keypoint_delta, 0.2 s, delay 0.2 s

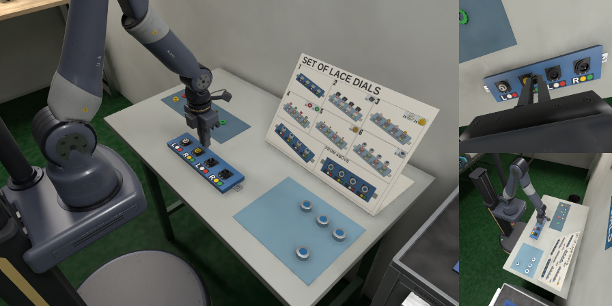R -117 640 801, 0 100 1, 65 1 -76, 11. Base. Camera 710, -4 65 76, 100 6 0

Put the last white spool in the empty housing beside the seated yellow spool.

R516509459503500495497500502 B500500500
